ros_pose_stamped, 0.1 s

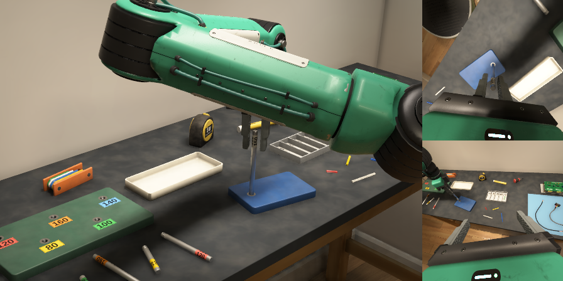R 522 -29 323, 45 61 -65, 82 -58 2, 110. L 482 384 130, 0 -1 -100, 38 92 -1, 23. Camera -741 662 698, 90 -14 -41, -14 -99 3
right_pose: {position: {x: 0.5222, y: -0.0293, z: 0.3228}, orientation: {x: -0.806, y: -0.421, z: -0.375, w: 0.182}}
right_gripper: {position: 0.1100}
left_pose: {position: {x: 0.4817, y: 0.3844, z: 0.1303}, orientation: {x: -0.195, y: -0.981, z: 0.003, w: 0.002}}
left_gripper: {position: 0.0230}

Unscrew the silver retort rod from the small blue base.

right_pose: {position: {x: 0.5224, y: -0.0293, z: 0.3228}, orientation: {x: -0.805, y: -0.421, z: -0.375, w: 0.182}}
left_pose: {position: {x: 0.4819, y: 0.3849, z: 0.1080}, orientation: {x: -0.225, y: -0.974, z: 0.003, w: 0.002}}
